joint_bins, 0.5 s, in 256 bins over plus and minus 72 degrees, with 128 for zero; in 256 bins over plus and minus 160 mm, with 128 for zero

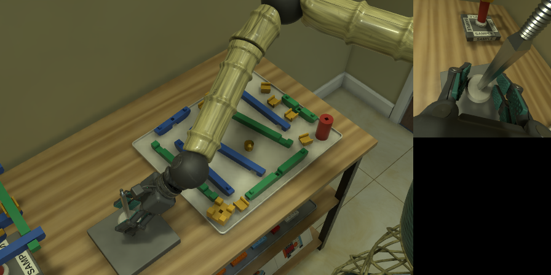R joints 91 17 68 100 -143 -49 81, 807 173 125, 62 35 -70, 49 -87 0, 56. Torso joints 704. Base. Camera 420 650 1147, 22 -59 -78, -94 -34 0

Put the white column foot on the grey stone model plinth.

121 126 126 124 120 130 131 109 128 128 128 128
